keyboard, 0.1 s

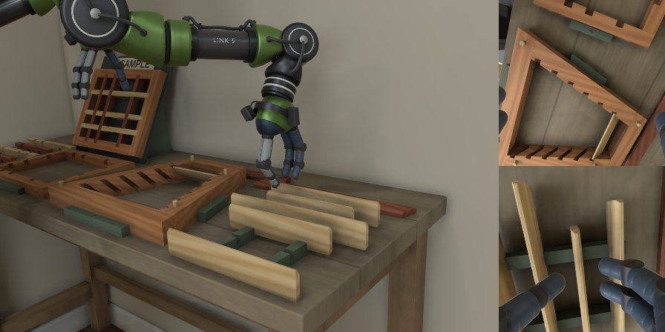R 50 262 875, 7 99 9, 64 -12 76, 30, tips 0 -24 145, 12 23 147, -12 23 147. L -340 109 1122, 0 100 0, 43 0 90, 126, tips 0 75 145, 12 -74 147, -12 -74 147. Base. Camera 356, -1 27 96, 100 5 0

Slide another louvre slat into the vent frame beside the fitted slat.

R> d8 f4 s6 x4 thumb 0 3 1 index 0 -4 0 middle 0 -4 0
